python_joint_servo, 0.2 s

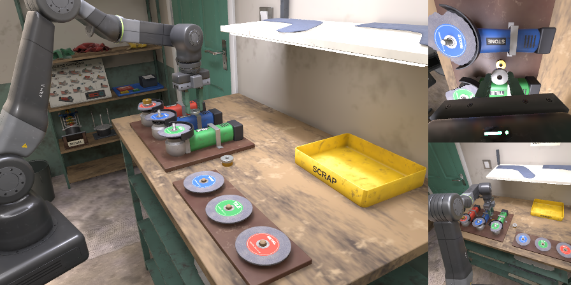R joints 1 37 66 0 78 102, 617 -78 123, 0 0 -100, 97 -23 0, 35. Torso joints 360. Base. Camera -54 -884 474, 62 67 -42, 71 -70 -7
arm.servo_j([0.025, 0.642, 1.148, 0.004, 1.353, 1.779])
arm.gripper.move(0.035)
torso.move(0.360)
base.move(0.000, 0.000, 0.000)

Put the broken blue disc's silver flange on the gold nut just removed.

arm.servo_j([0.028, 0.647, 1.145, -0.006, 1.343, 1.861])
arm.gripper.move(0.000)
